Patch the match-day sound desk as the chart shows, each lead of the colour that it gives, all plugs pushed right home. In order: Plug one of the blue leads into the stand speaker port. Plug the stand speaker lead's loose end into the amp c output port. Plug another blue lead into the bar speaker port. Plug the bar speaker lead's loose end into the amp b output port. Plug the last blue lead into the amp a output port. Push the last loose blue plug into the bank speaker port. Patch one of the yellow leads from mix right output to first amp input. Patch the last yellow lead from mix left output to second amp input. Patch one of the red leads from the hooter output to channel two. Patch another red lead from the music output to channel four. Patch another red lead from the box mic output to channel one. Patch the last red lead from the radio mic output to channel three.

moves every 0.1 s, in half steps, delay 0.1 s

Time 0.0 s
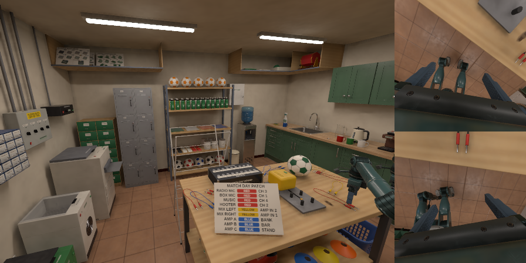C513 R802658476501600500580500560110e868616444 L713647450500600500580500560110e683605383

hold
R500494500 L500494500
R500480500e500482500 L500480500e500482500
R500464500e500464500 L500464500e500464500
R500456500e500456500 L500456500e500456500
R500458500e500458500 L500456500e500458500
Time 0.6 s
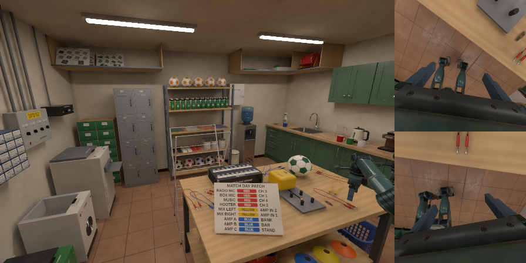C513 R802651476500600500580500560110e868609444 L713640450500600500580500560110e683599383

R500464500e500460500 L500464500e498460500
R500478500e502474502 L500480500e498472500
hold
hold
hold
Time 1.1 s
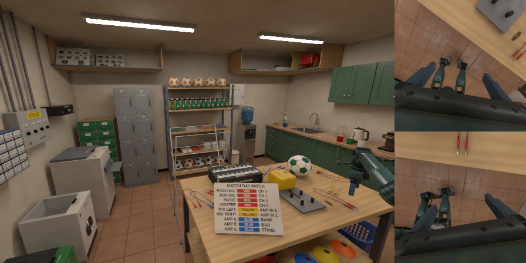C513 R802646476501600500580500560110e868604444 L713635450499600500580500560110e683593383

hold
hold
R492496504506500504500
R471486516517502511500
R446472529531502520500
R422454539544500530500
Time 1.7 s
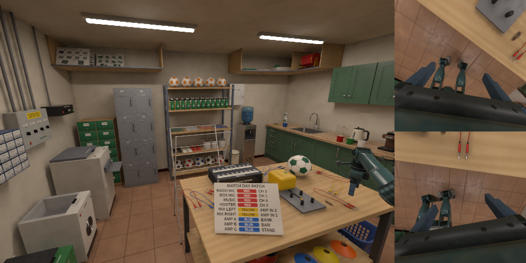C513 R797644478495599509580499560110e868602443 L714635450499600500580500560110e683593383

R404434536552496539500
R395418526553490543500
R400414510546486541500
R416424497538486536500
R444446493526488527500
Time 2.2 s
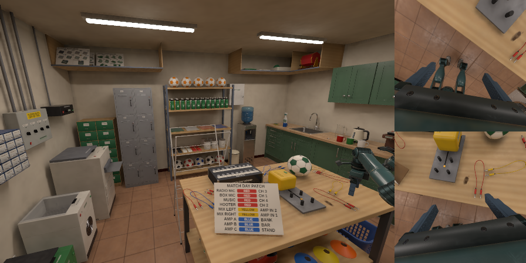C513 R771624485460578548576499565110e865596441 L713635450499600500580500560110e683593383

R472472496513492515500
R492490498
hold
hold
hold
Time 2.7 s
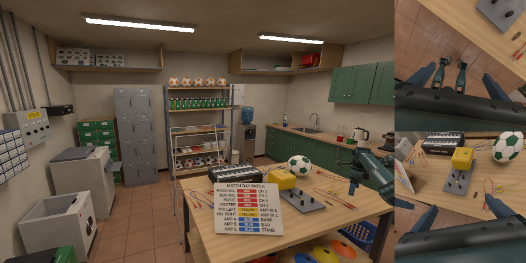C513 R766619484451570552573500568110e865596441 L713635450500600500580500560110e683593383

hold
R504500502500502500500
R512500505498504502500
R522502507496506504500
R531504510496510506500e520524497
R535508512494512506500e524528495
R539510510490512509500e526538497
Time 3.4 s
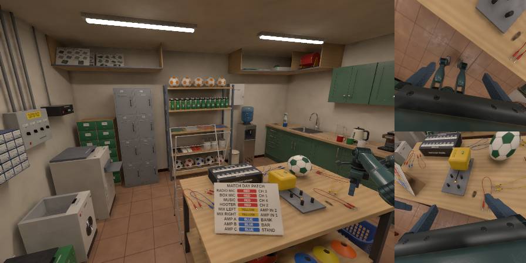C513 R771620486452569553577505564110e870602440 L713635450500600500580500560110e683593383

R541514510488512509500e526546501
R541518508489512511500e524554505
R534524506487512511500e523560509
R528528502487510511500e515562513
R518532497484508509500
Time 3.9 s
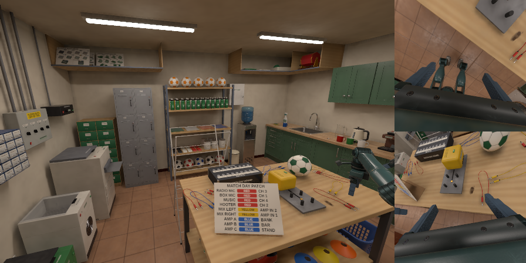C513 R782625488450570551582520553110e876618442 L713635450500600500580500560110e683593383

R508532492484504509500
R497534488484502507500
R485532485486498505500e484560539
R477528479488494503500e471564546
R467524476490492503500e463552548 Le500500498
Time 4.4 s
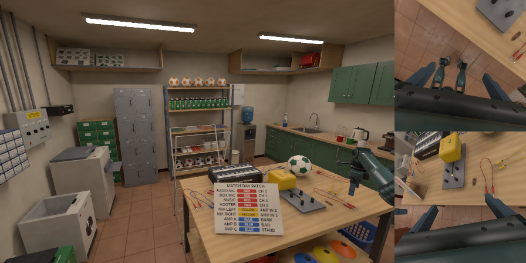C513 R781633484445573541581533549110e872635452 L713635450500600500580500560110e683593382

R460520472494490498500e457536551
R454514467498488496500e447526555
R452510471502488494500e443514551
R453506477508488492500e435506550
R451502483513490489500e435496548
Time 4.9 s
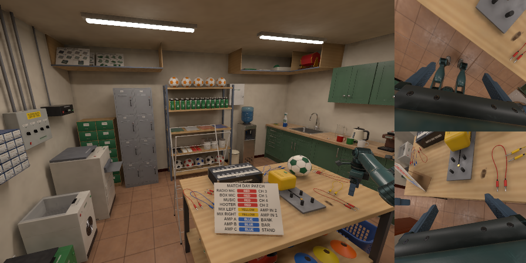C513 R769638477444576534577531556110e858641466 L713635450499600500580500560110e683593382

R449498489517492489500e436486542
R451494491521492489500e438480534 Le500496500
R457492490522494491500e443478527
R461490492522496493500e445476521
R468488494520496493500e459476516
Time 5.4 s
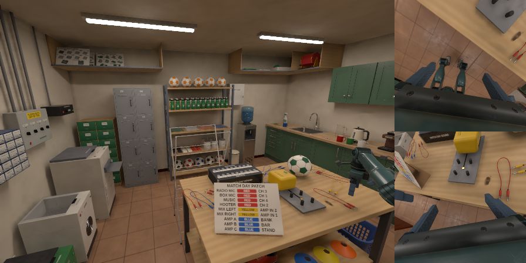C513 R756636473449574544574512566110e841636475 L713635450499600500580500560110e683592382

R474490493518496493500e465478512
R480492493514498495500e473484510
R488494495508498498500e482486503
R494496498504500500500
hold
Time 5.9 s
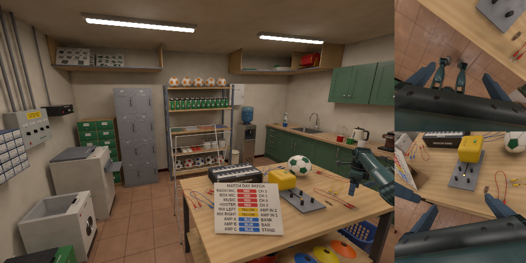C513 R750634472451570552573500568110e834631477 L713635450500600500580500560110e683592382

hold
L487506487504500502460
L472514472508502506460
L451522453513504509460
L434526436517504511460
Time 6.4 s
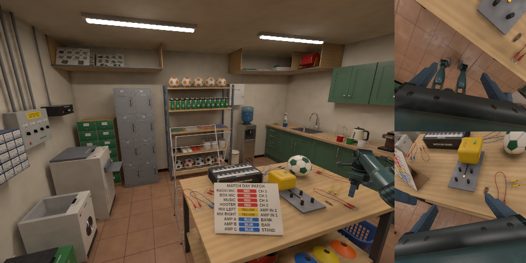C513 R750634472451570553573500568110e834631477 L709637446496600505580500559092e675592374

L424522426519504511460
L421512422521506513460
L421504422521506515462e445512383
L421500422519504515500e455518382
L423498422517504513500e461532382
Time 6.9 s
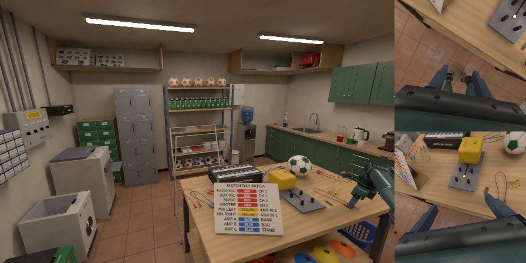C513 R750634472451570552573500568110e834631477 L688641425485596525583499555047e658596343

L426498426517504513500e470544388
L443498443513504511500e481540413
L464500462506502508500
L483500483502500504500
hold
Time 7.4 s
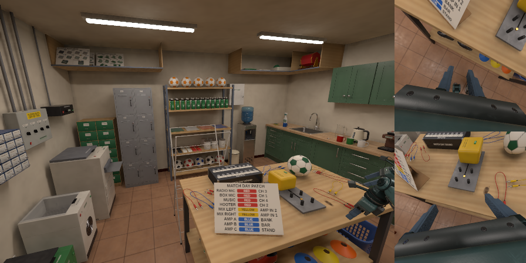C513 R750634472451570552573500568110e834631477 L673641410477590537585500552032e653605323

hold
hold
E508500
E532500
E565500
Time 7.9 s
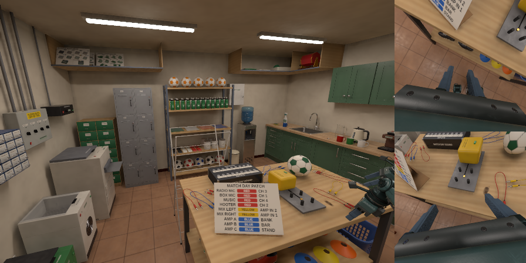C513 R750634472451570553573500568110e834631477 L673641410477590537585500553032e653605323

E596500
E614500
E614500
E596500
E563500
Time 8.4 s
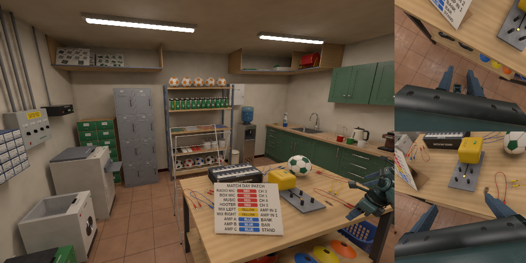C513 R750634472451570553573500568110e834631477 L673641410477590537585500553032e653604323

hold
hold
hold
hold
hold
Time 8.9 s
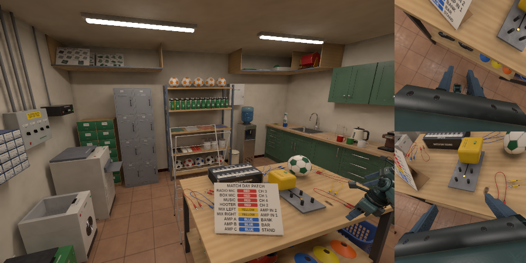C513 R750634472451570553573500568110e834631477 L673641410477590537585500553032e653604323

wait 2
B501502501
B504505504
B508509509
B512513513
B515516515
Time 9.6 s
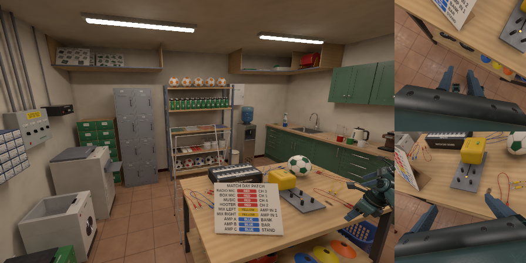C513 R743634472450570551572500570110e826631479 L667640408476590536584500555032e649604320

B518520518
B520524522
B523527525
B525529527
B527532529
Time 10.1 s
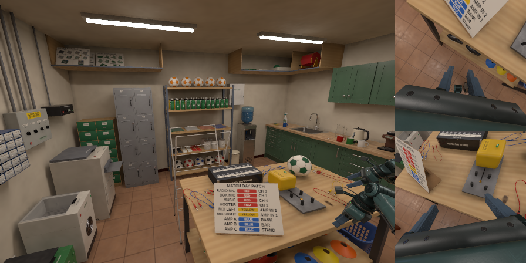C513 R715634469445570547565500576110e798631484 L645640399473590534579500562032e634604310

B529534532
B531536533
B531537534
B532539535
B532539535
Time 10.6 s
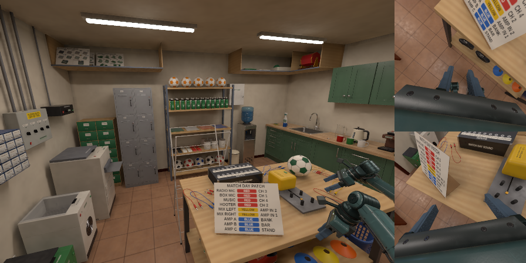C513 R675634461440570539555500584110e755631486 L614641382469590530570500571032e615605293

B532538535
B532538535
B532537535
B530536533
B528534531
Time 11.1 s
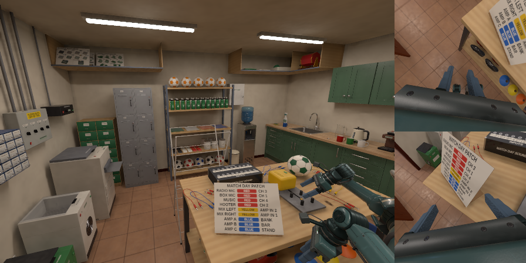C513 R634634447435570531543500590110e710631483 L585641361465590526560500580032e598605273

B527532529
B525529527
B523526525
B520523522
B517520518
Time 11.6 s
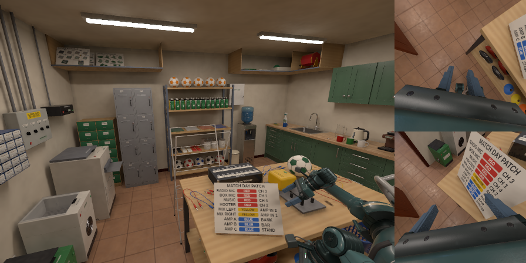C513 R605634433433570524534500594110e678631476 L565641343463590522551500586032e587605256

B514517515
B511513512
B508509508
B505504505
hold
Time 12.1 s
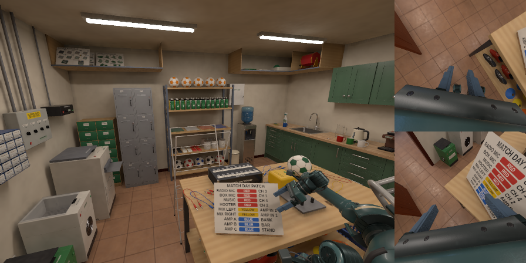C513 R594634426432570522530500595110e664631473 L557641334462590521548500588032e583605249

B502502499
B504504497
B507507495
B509509494
B511511493
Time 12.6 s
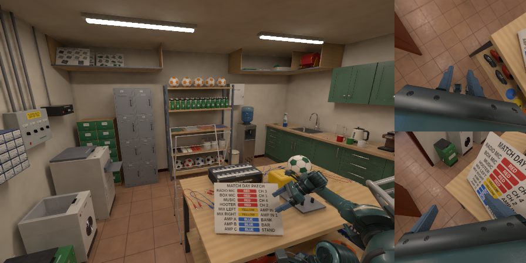C513 R592634426432570522531500595110e663631471 L554641335462590521549500587032e578604249

B514513492
B516515491
B518517490
B520519488
B522521486
